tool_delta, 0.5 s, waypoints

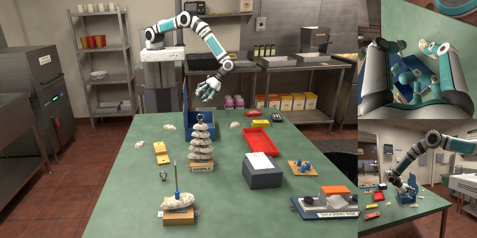R 121 500 1436, -65 76 -2, 63 53 -57, 54, tips 0 -49 147, 33 -10 146, -13 -17 93, -20 27 146, -47 -15 147. Base. Camera 633, -2 41 91, 100 5 0

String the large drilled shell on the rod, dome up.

R519533562499500499501t500500500i500500500m500500500r499500500l500499500 B500501500
